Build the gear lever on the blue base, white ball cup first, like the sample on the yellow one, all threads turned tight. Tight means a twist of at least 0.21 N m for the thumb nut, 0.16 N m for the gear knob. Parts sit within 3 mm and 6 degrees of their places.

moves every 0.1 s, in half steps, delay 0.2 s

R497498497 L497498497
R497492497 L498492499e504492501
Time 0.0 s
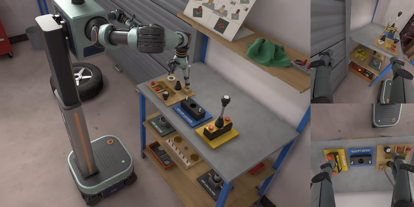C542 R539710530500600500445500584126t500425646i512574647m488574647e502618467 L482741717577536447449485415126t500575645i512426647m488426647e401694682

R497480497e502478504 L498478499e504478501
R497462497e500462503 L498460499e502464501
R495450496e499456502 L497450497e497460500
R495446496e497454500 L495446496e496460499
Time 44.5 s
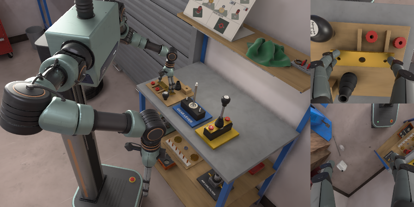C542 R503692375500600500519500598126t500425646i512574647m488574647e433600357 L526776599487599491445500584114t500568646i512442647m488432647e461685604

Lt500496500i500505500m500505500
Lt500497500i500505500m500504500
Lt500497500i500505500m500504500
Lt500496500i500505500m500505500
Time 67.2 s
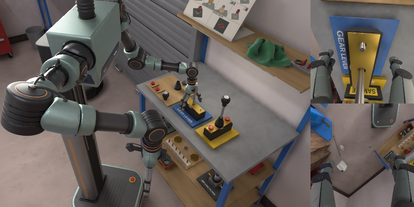C542 R504692375499600500519500598126t500425646i512574647m488574647e433600357 L564770547507599485584503555126t500575646i512426647m488427647e481702565

L489474517t500488500i500512500m500512500
L485474521t500491500i500511500m500510500
L480476525t500493500i500511500m500511500
L474482528t500494500i500512500m500511500
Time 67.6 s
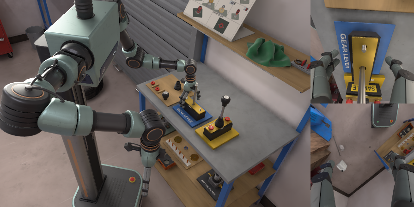C542 R502692375500600500519500598126t500425646i512574647m488574647e433600357 L562767549508599485584502555110t500564646i512437647m488437647e479701568

L465486531502500501500t500495500i500511500m500511500
L461490535503502503500t500494500i500511500m500511500
L458490538503504503500t500493500i500512500m500511500
L457492540502504501500t500492500i500512500m500511500
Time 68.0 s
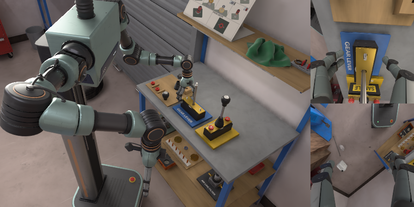C542 R503692375500600500519500598126t500425646i512574647m488574647e433600357 L556763555507599486584502555088t500556646i512451647m488451647e474701575

L456492541504504501500t500491500i500512500m500511500
L456492541504504501500t500491500i500512500m500512500
L456494541503504503500t500491500i500505500m500511500
L456496541503504503500t500491500i500505500m500505500
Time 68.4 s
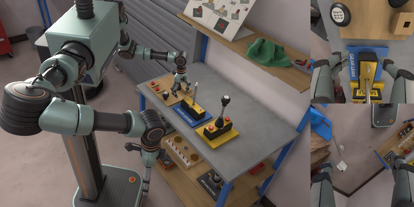C542 R503692375500600500519500598126t500425646i512574647m488574647e433600357 L547761563506599489585501552066t500547646i512465647m488463647e467698585

L454498540506504502500t500489500i500504500m500505500
L454500540506504502500t500488500
L456502541506504502500t500494499i500506499m500507499
L456504541503504503500t500497500i500501500m500501500
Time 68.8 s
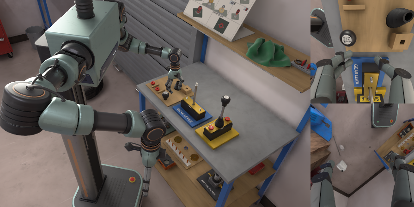C542 R503692375500600500519500598126t500425646i512574647m488574647e433600357 L538761572504600492587501550047t500535646i512471647m488471647e460692596

L456506541503504503500t500498500
L457508540504504501500t500498500m500498500
L455510539504504501500
L457510537504504501500
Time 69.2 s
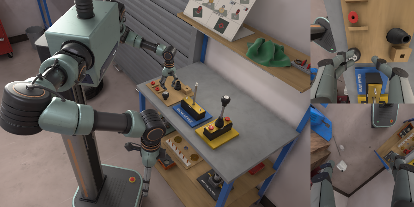C542 R503692375500600500519500598126t500425646i512574647m488574647e433600357 L529762581502600495588501547039t500530646i512474647m488474647e454684605

L457510540503504503500
L460510537503504503500
L464512535504502501500
L469510529503502500500
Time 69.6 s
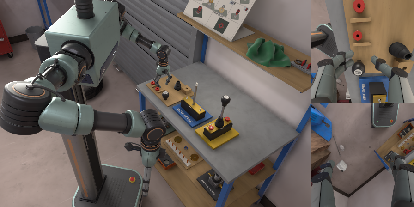C542 R503692375500600500519500598126t500425646i512574647m488574647e433600357 L520764589501600498590500544039t500529646i512473647m488473647e451675613

L473512524
L478518518
L484522513
L491522508
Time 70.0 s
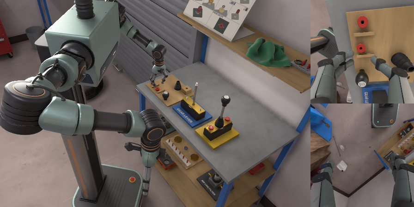C542 R503692375500600500519500598126t500425646i512574647m488574647e433600357 L514767595501600499590500543039t500529646i512473647m488473647e449669618

L497514503
L498506499
L498500499
hold
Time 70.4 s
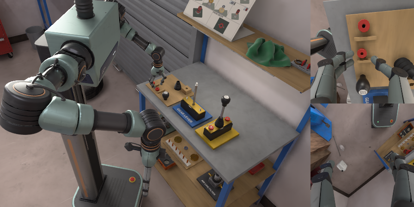C542 R503692375500600500519500598126t500425646i512574647m488574647e433600357 L512771596500600499590500543039t500529646i512473647m488473647e447671616

hold
L497512500
L497526500502500501500
L497530500
L499526502
